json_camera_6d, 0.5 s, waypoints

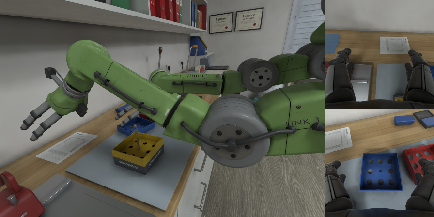R -131 28 741, -50 49 71, 64 -33 69, 126, tips 18 -92 134, 18 91 135, -18 91 135, -18 -92 135. L -316 32 468, -65 53 54, 40 -37 84, 126, tips 18 74 147, 18 -74 147, -18 -74 147, -18 74 147. Base. Camera 389, -7 -93 -37
{"right": {"position": [-0.131, 0.028, 0.741], "rotation": [-0.577, -0.803, 0.151, 0.645, -0.335, 0.687], "gripper": 0.126, "thumb": [0.018, -0.092, 0.134], "index": [0.018, 0.091, 0.135], "middle": [-0.018, 0.091, 0.135], "ring": [-0.018, -0.092, 0.135]}, "left": {"position": [-0.316, 0.032, 0.468], "rotation": [-0.643, -0.765, -0.029, 0.401, -0.369, 0.839], "gripper": 0.126, "thumb": [0.018, 0.074, 0.147], "index": [0.018, -0.074, 0.147], "middle": [-0.018, -0.074, 0.147], "ring": [-0.018, 0.074, 0.147]}, "base": [0.000, 0.000, 0.000]}

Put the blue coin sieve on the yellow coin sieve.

{"right": {"position": [-0.133, 0.038, 0.751], "rotation": [-0.574, -0.806, 0.146, 0.645, -0.335, 0.686], "gripper": 0.126, "thumb": [0.018, -0.092, 0.134], "index": [0.018, 0.091, 0.134], "middle": [-0.018, 0.091, 0.135], "ring": [-0.018, -0.091, 0.136]}, "left": {"position": [-0.316, 0.031, 0.469], "rotation": [-0.643, -0.766, -0.030, 0.401, -0.369, 0.838], "gripper": 0.126, "thumb": [0.018, 0.074, 0.147], "index": [0.018, -0.074, 0.147], "middle": [-0.018, -0.074, 0.147], "ring": [-0.018, 0.074, 0.147]}, "base": [0.000, 0.000, 0.000]}
